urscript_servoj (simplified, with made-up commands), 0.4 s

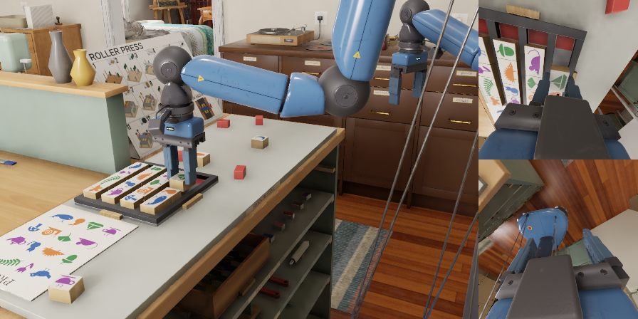R joints 0 -17 130 0 -113 0, 314 -216 106, 0 0 -100, 0 -100 0, 94. L joints 48 4 102 0 -105 -113, 331 495 62, 0 0 -100, -91 -42 0, 33. Torso joints 793. Base. Camera -480 929 456, 76 -54 -37, -59 -81 -3
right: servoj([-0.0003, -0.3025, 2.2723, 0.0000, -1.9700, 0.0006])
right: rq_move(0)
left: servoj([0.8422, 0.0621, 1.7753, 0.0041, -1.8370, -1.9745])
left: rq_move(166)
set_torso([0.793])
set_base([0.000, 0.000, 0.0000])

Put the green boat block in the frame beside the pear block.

left: servoj([0.8591, 0.0623, 1.7470, 0.0044, -1.8095, -1.9916])
left: rq_move(190)
